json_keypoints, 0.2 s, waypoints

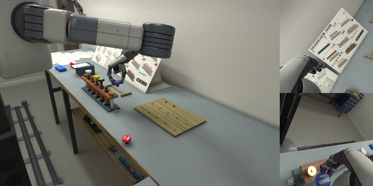R 399 -161 151, 0 0 -100, -48 88 0, 27, tips 15 25 124, 25 67 126, 7 67 125, -10 43 56, -22 42 51. L 511 377 432, 0 0 -100, -77 64 0, 96, tips 15 12 123, 21 -106 124, 4 -106 125, -13 -107 122, -28 -104 102. Base. Camera -201 -862 509, 67 61 -42, 68 -74 -1
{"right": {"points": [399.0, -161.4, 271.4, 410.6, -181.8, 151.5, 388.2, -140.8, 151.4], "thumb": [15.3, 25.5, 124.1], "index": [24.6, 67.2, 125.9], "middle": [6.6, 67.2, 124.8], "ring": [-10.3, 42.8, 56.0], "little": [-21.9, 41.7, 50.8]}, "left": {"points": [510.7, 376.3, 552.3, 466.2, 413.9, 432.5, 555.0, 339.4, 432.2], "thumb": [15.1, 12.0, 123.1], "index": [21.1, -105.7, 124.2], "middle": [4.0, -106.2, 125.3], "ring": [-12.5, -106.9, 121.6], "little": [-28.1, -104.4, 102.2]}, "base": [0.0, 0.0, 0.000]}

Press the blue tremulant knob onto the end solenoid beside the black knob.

{"right": {"points": [383.4, -114.7, 278.4, 393.3, -127.4, 158.5, 374.2, -101.7, 158.4], "thumb": [19.6, 55.6, 113.1], "index": [21.5, 48.8, 119.9], "middle": [5.9, 53.5, 119.1], "ring": [-10.6, 42.2, 55.8], "little": [-21.5, 41.7, 50.7]}, "left": {"points": [510.9, 376.8, 552.1, 466.4, 414.3, 432.2, 555.2, 339.7, 432.0]}}
